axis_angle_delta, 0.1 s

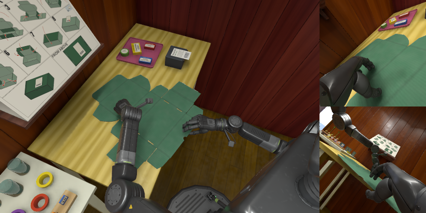R 391 -115 10, 48 60 -64, 40 50 77, 40, tips 15 20 124, 24 74 126, 6 74 125, -10 40 66, -21 39 59. L 657 56 23, 12 -18 -98, -99 3 -13, 65, tips 15 -7 124, 24 -87 126, 7 -87 125, -10 -40 66, -22 -39 60. Base. Camera 145 308 852, 43 -39 -81, -63 -77 4

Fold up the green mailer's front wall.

right position: 1.5 0.3 2.9; rotation: -0.87 0.50 -0.01 0.7; thumb: 0.0 -0.1 0.0; middle: 0.0 0.0 0.0; ring: 0.0 0.0 0.0; little: 0.0 0.0 0.0
left position: -0.1 0.0 -0.7; rotation: 0.24 -0.91 0.33 0.3; gripper: 6.5; thumb: 0.2 -0.1 0.0; index: 0.0 -0.1 -0.1; ring: 0.0 0.0 -0.1; little: 0.0 0.0 0.0
base: 0.0 0.0 0.0
